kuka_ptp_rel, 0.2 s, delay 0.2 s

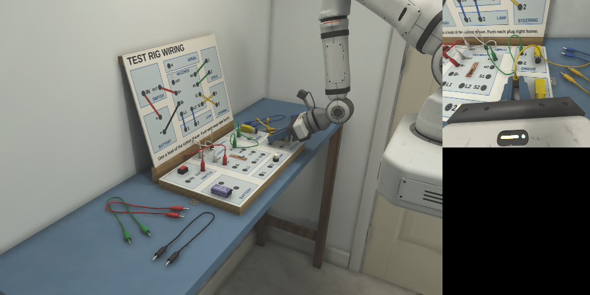R joints 26 59 135 -32 -71 -9, 524 -99 871, 84 15 -51, 18 -98 0, 11. Torso joints 613. Base. Camera 91 908 1346, 48 -77 -43, -85 -53 0

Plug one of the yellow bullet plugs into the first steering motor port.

PTP_REL {A1 -0.10, A2 0.42, A3 -0.11, A4 0.15, A5 -0.27, A6 -0.15}
GRIP(0.0)
